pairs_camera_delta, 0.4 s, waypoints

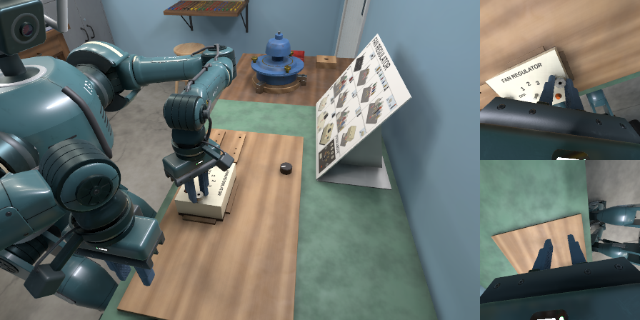R -160 173 430, 3 76 65, -98 -12 18, 30. L -94 75 633, 1 77 64, -74 44 -51, 20. Base. Camera 548, -3 -76 -65

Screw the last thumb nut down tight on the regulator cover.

R: position x=+0 y=+0 z=+0 | L: position x=+2 y=+0 z=+0 rotation rx=+0.4 ry=+19.4 rz=+15.4 grip=-3 | base forward=+0 left=+0 turn_left=+0.0
